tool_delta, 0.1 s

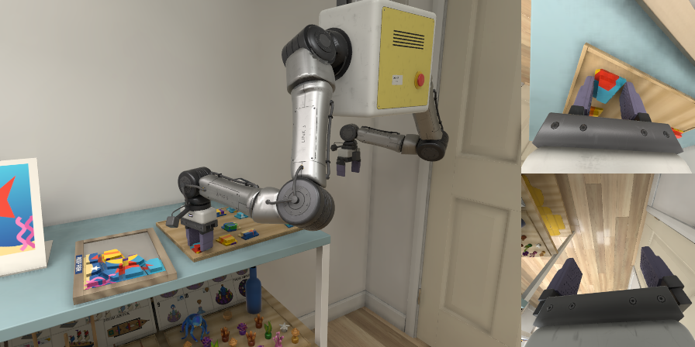R 381 347 1493, 0 100 0, 77 0 64, 94. L -176 400 889, 0 100 0, -77 0 64, 43. Base. Camera 1287, 0 23 97, 100 2 0

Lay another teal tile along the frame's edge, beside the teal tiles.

R500500500 L500500500500500500482 B500500500
